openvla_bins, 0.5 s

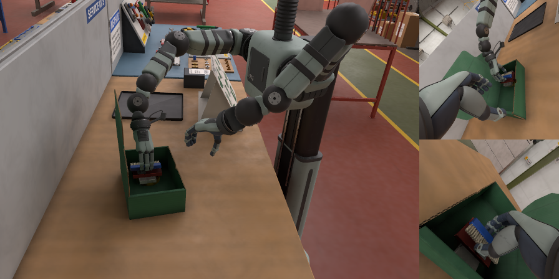R -202 82 1217, -6 87 49, 30 48 -82, 31, tips 13 15 105, 18 59 106, 4 58 105, -10 57 103. L -19 19 1033, -23 78 58, 82 47 -31, 53, tips 12 -6 105, 17 -72 105, 3 -72 105, -10 -73 102. Base. Camera 747, 7 -87 -49

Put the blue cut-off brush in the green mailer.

133 64 123 123 137 135 136 128 122 128 128 135 128 128 135 128 128 135 128 128 128 128 128 128 128 166 128 128 128 128 128 128 128 128 128 128 128 128 128 128 128
